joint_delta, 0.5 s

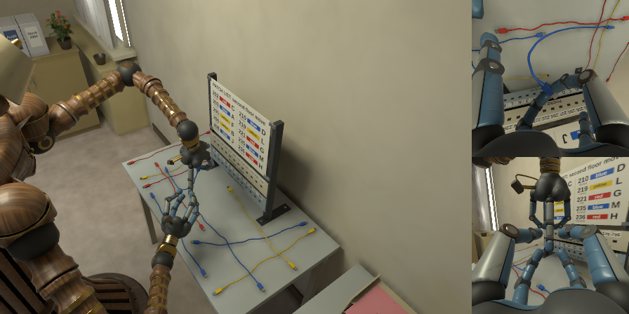R joints 69 61 -133 123 74 38 101, 564 -7 1023, 59 74 31, 69 -27 -67, 50, tips 0 -35 179, 35 0 179, 0 35 179, -35 0 179. L joints 32 103 -99 111 85 -88 39, 667 122 1040, 19 23 -95, -77 63 0, 9, tips 0 15 162, 127 0 172, 0 -14 162, -122 0 175. Torso joints 326. Base. Camera 365 -934 2049, 31 69 -65, 92 -40 2

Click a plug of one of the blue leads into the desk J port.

R469459550482541458456486t500508500i492500500m500493500r508500500 L482493498511496494530491t500491494i502500499m500514490r499500500 B500500500
